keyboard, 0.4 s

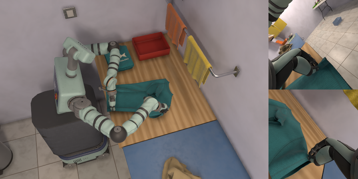R 181 1395 796, 0 100 -2, 93 0 35, 0, tips 14 34 103, 18 46 104, 3 48 104. L -155 1426 842, 1 100 -1, -19 1 98, 0, tips 13 -34 103, 17 -47 105, 4 -47 105. Base. Camera 2265, 0 82 57, 100 0 0

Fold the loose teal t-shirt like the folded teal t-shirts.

R> a3 r24 w19 k2 L> r7 w6 k1 x1
